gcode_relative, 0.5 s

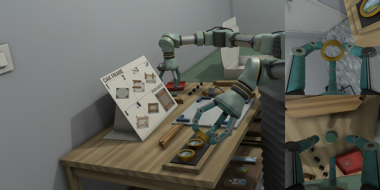R 495 -590 49, 1 0 -100, 19 -98 0, 73, tips 0 -45 146, 39 22 146, -38 22 147. L 563 307 139, 75 14 -65, -31 -79 -53, 52, tips 0 34 146, 30 -16 146, -29 -16 146. Base. Camera 801 1250 571, -7 -96 -29, -98 11 -14

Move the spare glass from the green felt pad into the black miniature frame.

T1 G91 G1 X0.6 Y8.2 Z-32.7 A0.0 B0.0 C0.0 S59.6
T1 M100 (thumb) 0.0 7.9 0.0
T1 M100 (index) -6.3 -2.9 0.0
T1 M100 (middle) 6.6 -3.8 0.0
T2 G91 G1 X0.0 Y0.0 Z0.0 A0.0 B0.0 C0.0 S37.2
